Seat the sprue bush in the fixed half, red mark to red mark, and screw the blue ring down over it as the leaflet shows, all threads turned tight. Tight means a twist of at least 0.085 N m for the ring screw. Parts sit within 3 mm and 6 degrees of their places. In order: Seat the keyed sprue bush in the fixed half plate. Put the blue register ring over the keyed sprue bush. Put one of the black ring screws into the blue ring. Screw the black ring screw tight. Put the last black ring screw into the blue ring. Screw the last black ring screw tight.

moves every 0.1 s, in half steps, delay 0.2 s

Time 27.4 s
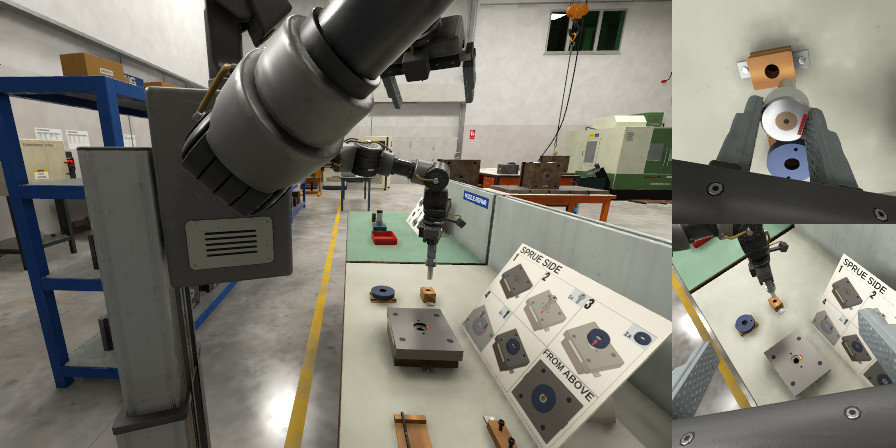C514 R540480391542558570586499449110e534451288 L579593494501600501465501406034e521504502

L470502434499438502500e499486502
Re497500501 L474496434500438500500e501486498
Re498500499 L473500436500438500500e503492493
Re500498500 L473496436498438499500e505494489
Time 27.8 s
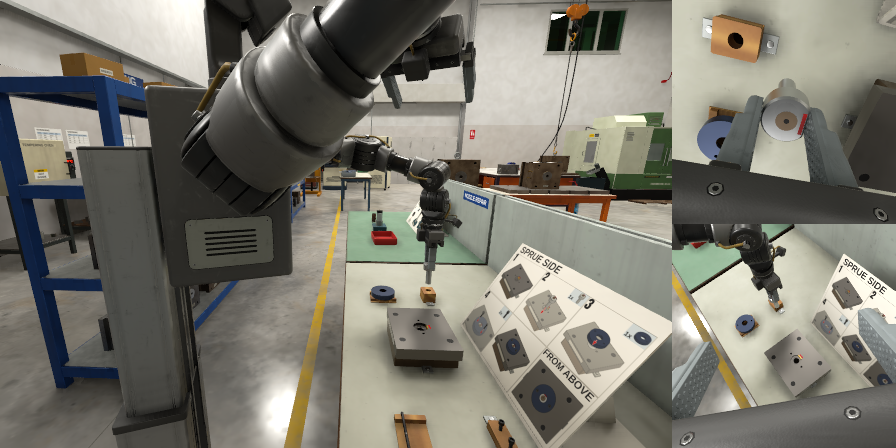C514 R540480391542558570586499449110e534452288 L574593481500600501506501400034e521502502

L473498438497438501500e504492486
Re500500500 L473500438497438501500e507494484
L474500439499438502500e509490480
L474500439500438500500e509494480
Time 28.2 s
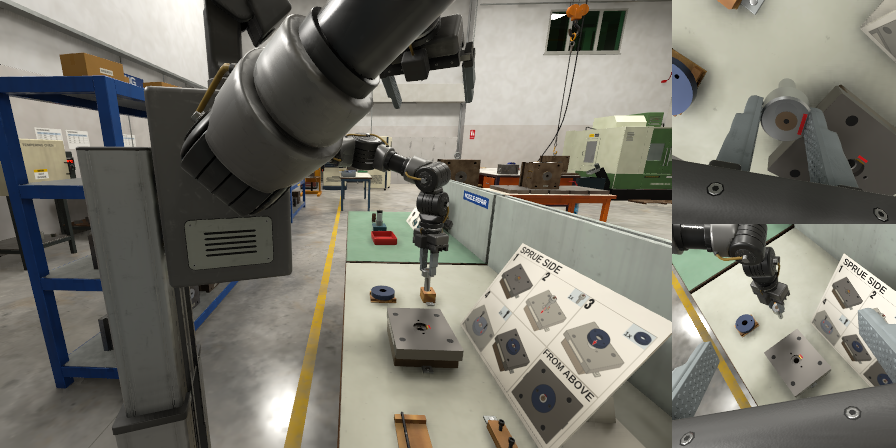C514 R540480391543558570586499449110e534451288 L569593469500600500546500411034e522500500

Re500500500 L473500438500438500500e510500476
L473500438500440500500e509500474
L472504435499438502500e512504473
L473502432499440502500e513500466
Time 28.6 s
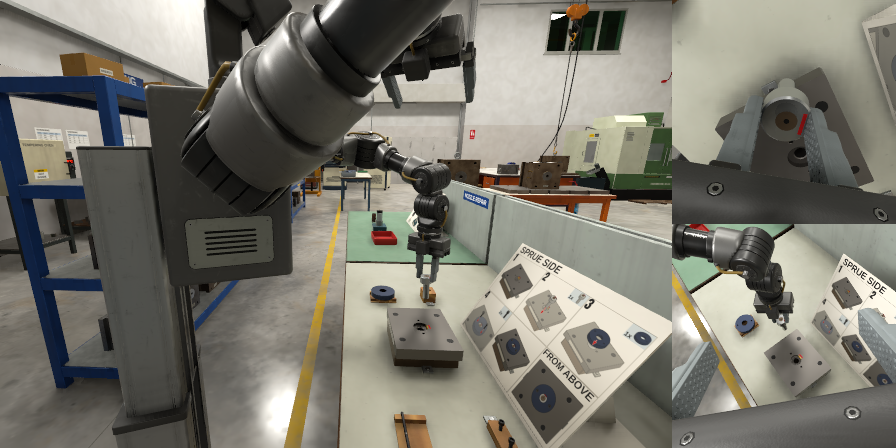C514 R540480391542558570586499449110e534452288 L564593456500600500578500437034e524500496

Re500500500 L467506425499440502500e514502458
L464508417500442500500e516508454
L465508419500446500500e513508451
L470510430500456500500e512504453
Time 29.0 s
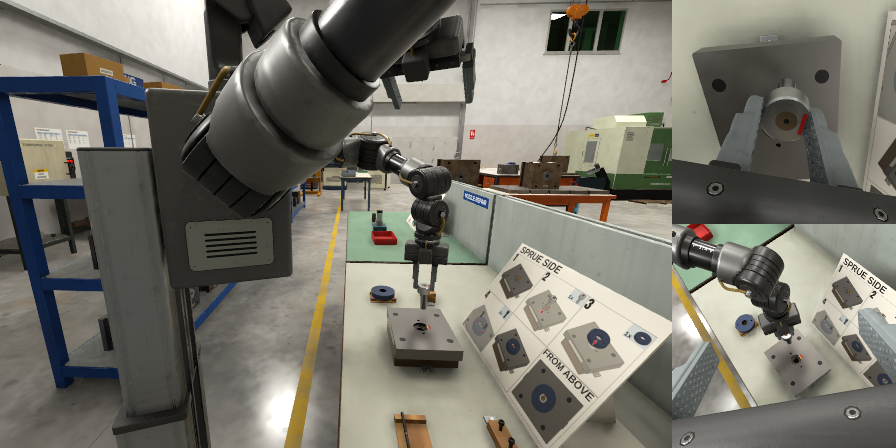C514 R540480391542558570586499449110e534451288 L558595442500600500596500473034e527501488

L479508449500474500500e510498463
L486502468500488500500e506498476
L493502486e503498488
L495500496e500502496
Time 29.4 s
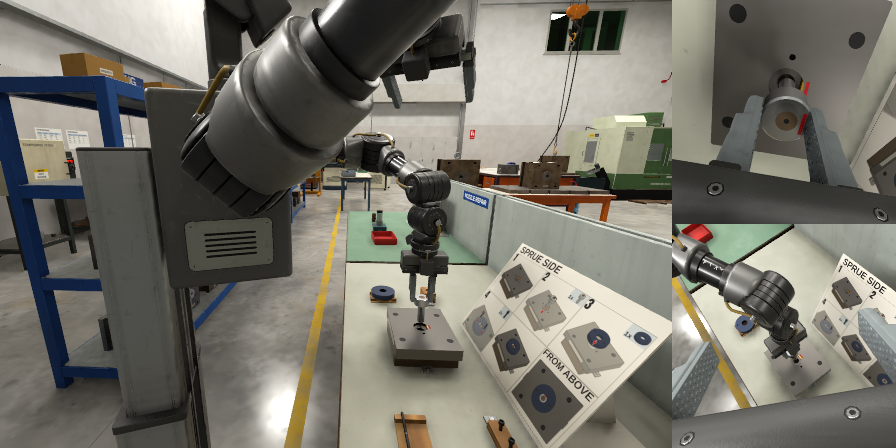C514 R540480391543558570586499449110e534451288 L554596431500600500600500493034e528501480

hold
L500498500
hold
L502502501
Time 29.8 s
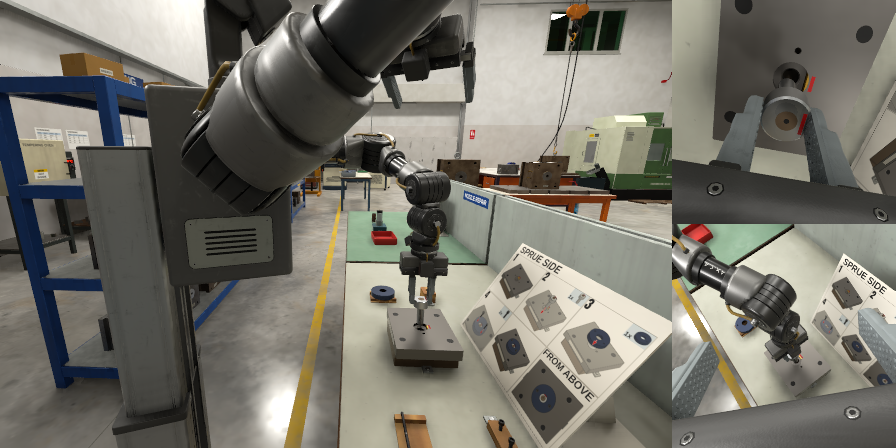C514 R540480391543558570586499449110e534451288 L553597431500600500600500494034e529502480

L504510502
L505516504500498500500
L505520504
L505522504
L502522501
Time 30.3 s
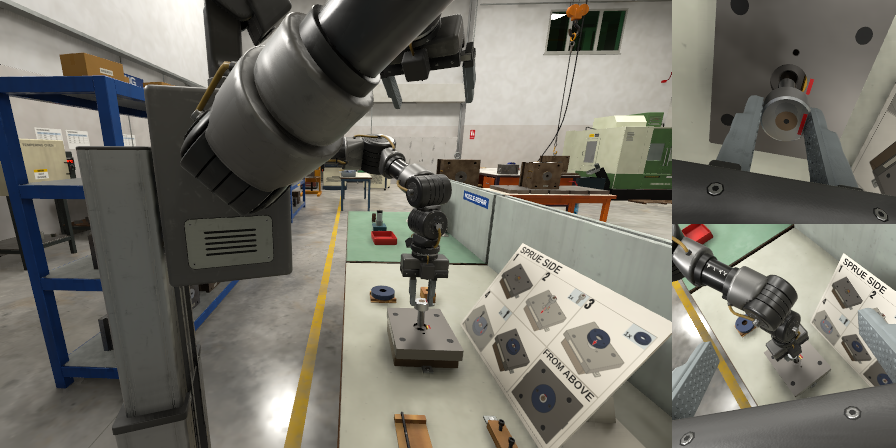C514 R540480391543558570586499449110e534451288 L554599431500600500600500495034e529504479

L500526500
L500534500
L502540501
L503538499
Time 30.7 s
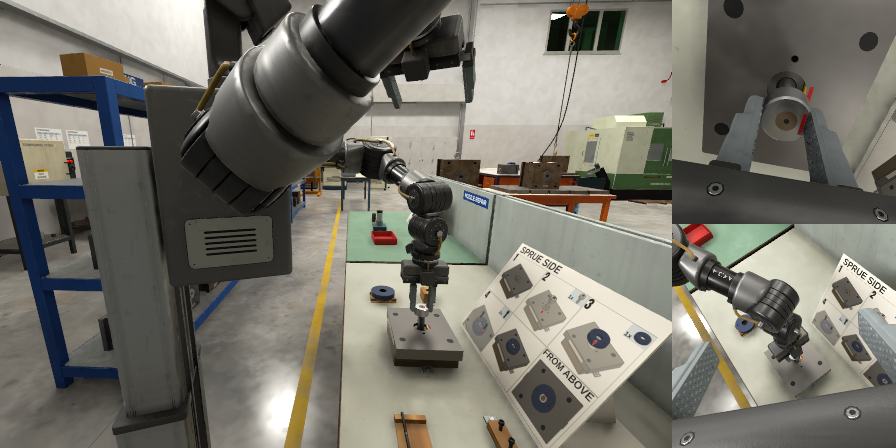C514 R539480391543558570586499449110e534451288 L554604431499600500600501495034e529508478

L503530499
L502522501
L500516500499500497500
L502512501
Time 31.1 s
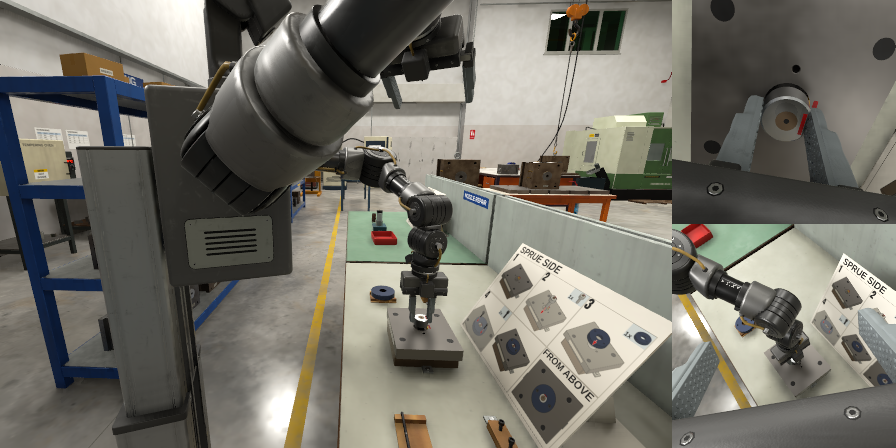C514 R540480391543558570586499449110e534451288 L554611431499600500600501495034e528513477

L502510501
hold
hold
hold
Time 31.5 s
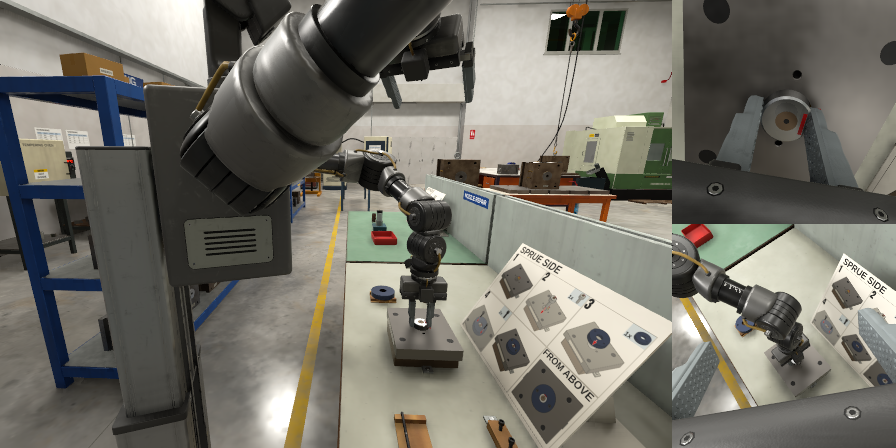C514 R539480391543558570586499449110e534451288 L554614431499600500600501495034e528514477

L500498500500500500500
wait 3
L500500500500500500510
L500500500500500500509
hold
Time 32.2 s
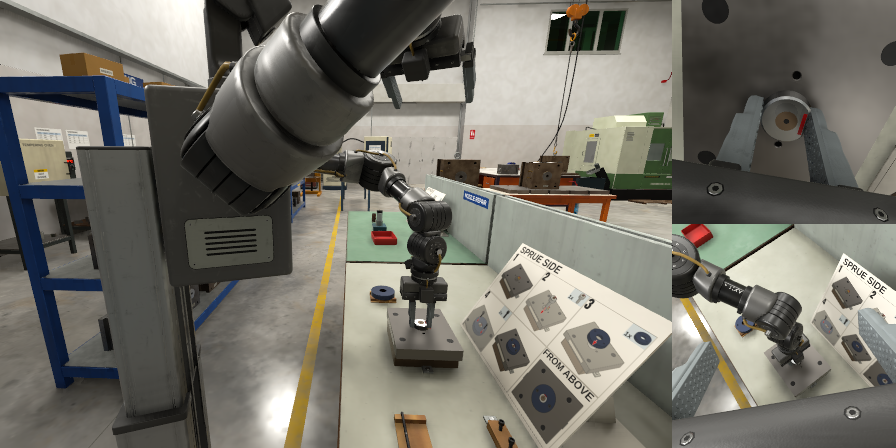C514 R540480391543558570586499449110e534451288 L554614431499600500600501495034e528514477

hold
hold
hold
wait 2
L500490500500500500540
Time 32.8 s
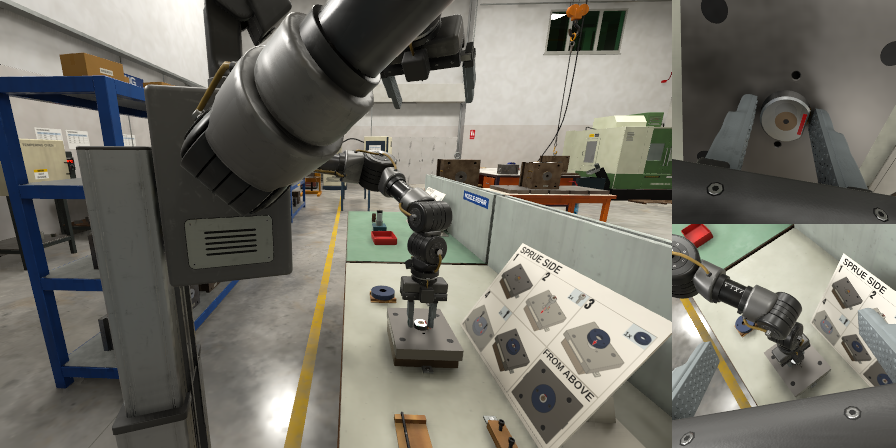C514 R540480391543558570586499449110e534451288 L554614431499600500600501495043e528514477

L500478504500502500540
L498460519502508496540
L493452541506516492540
L484460576511528485540
L477480603514538482536
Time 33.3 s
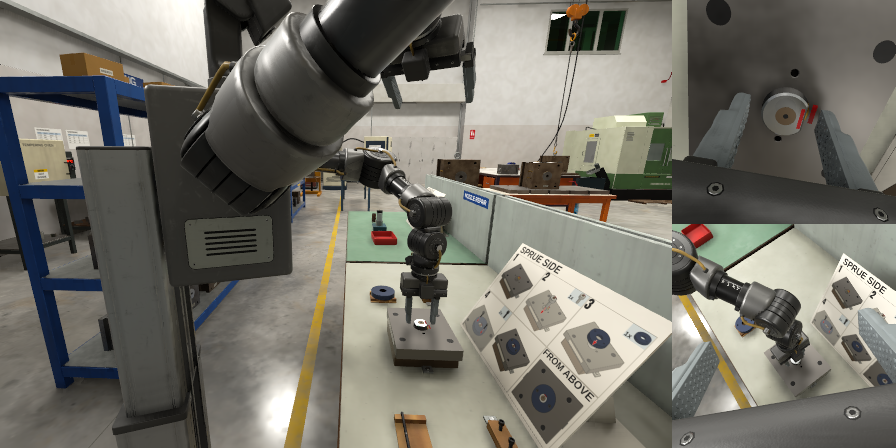C514 R540480391542558570586499449110e534451288 L554609433500600500600500491067e528509481

L474492620518546479500e475466587
L476494620520548478500e471466581
L476496616525548478500
L476500610526548481500
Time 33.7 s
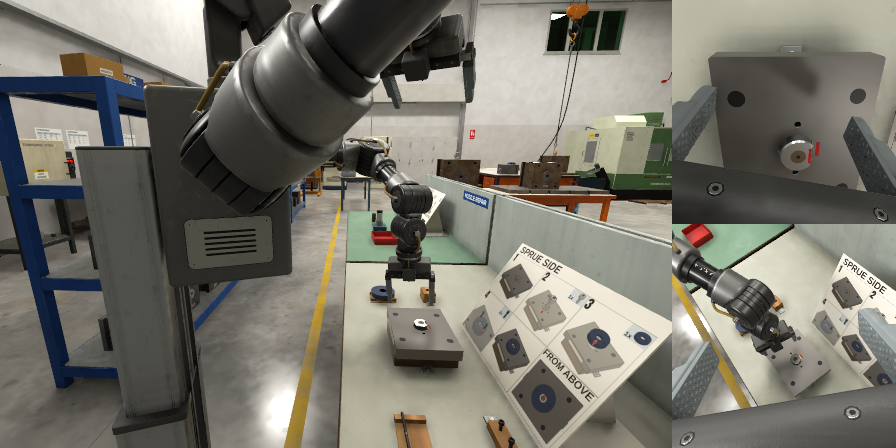C514 R540480391542558570586499449110e534451288 L550605453514599509593489465110e524502497

L477506608530548482500e467508571
L479514609530546482500e454528580
L477524612531544483500e441552590
L477530612531540485500e424566598
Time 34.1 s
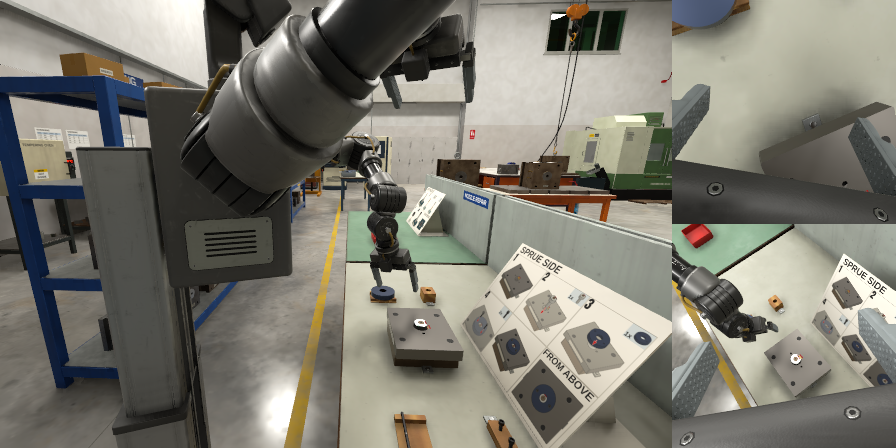C514 R540480391543558570586499449110e534451288 L545605474531593518575488435110e516503512

L478534601529532489500e422568588
L482528582521524492500e424548574
L487524555516516494500e445532550
L492516534e460522533
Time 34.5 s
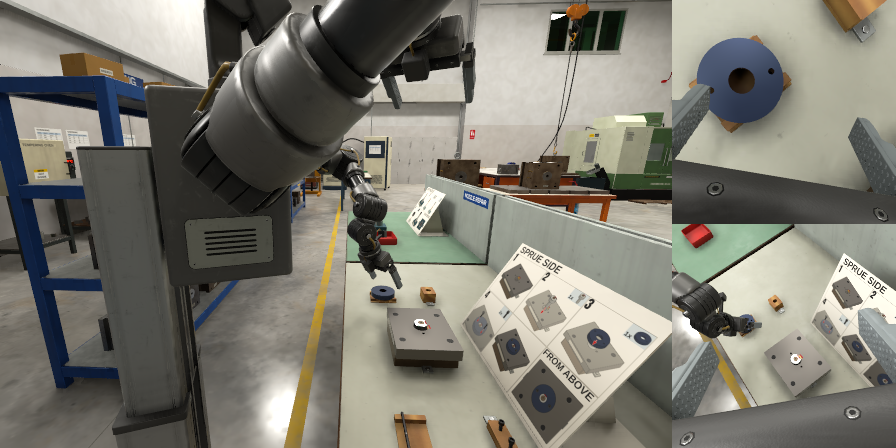C514 R540480392542558570586499449110e534451288 L541611495545586526555496417110e502514529

L496508514505504498500e481514518
hold
hold
hold
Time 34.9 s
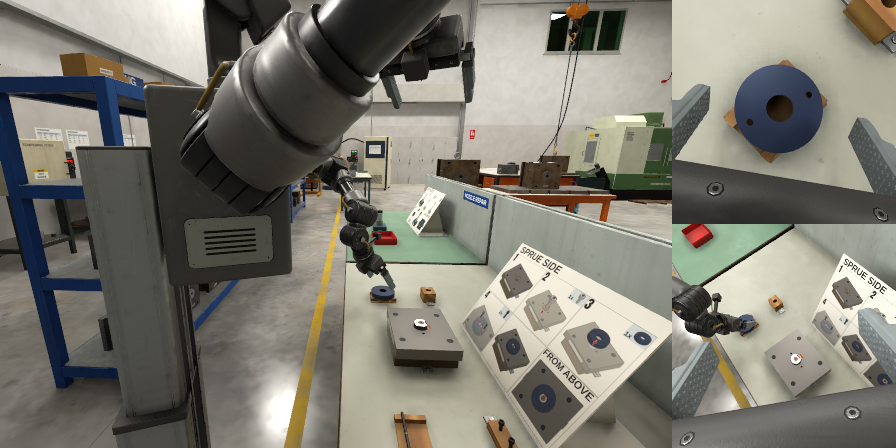C514 R539480391543558570586499449110e534451288 L539614501548583528550500414110e497517533

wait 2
L504508502500500500492
L505518502
L508532506
L510538507498500499495
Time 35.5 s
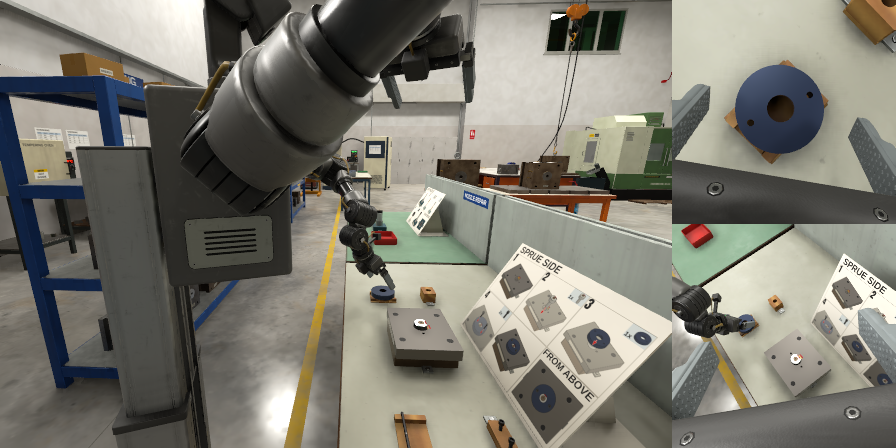C514 R539480391543558570586499449110e534451288 L540614501548583528550500414103e497518533

L510538507
L508530506
L505522502
L504518502
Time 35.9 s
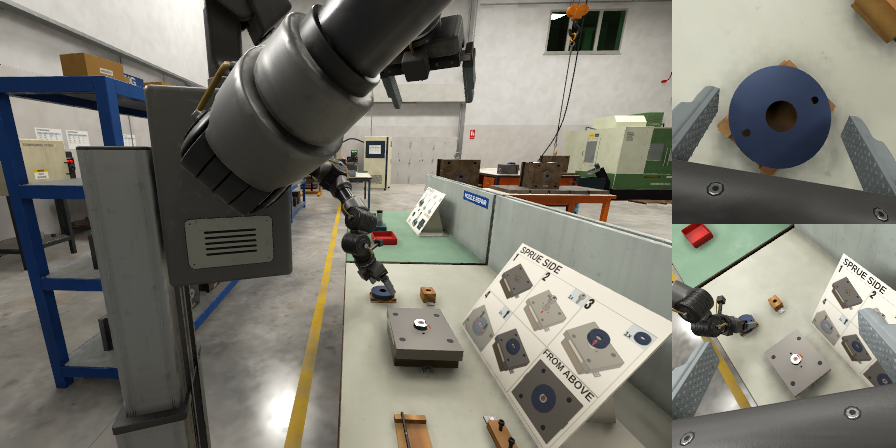C514 R540480391543558570586499449110e534451288 L542621502548583528550500414097e495523533

hold
L500506500
hold
L500500500500500500473
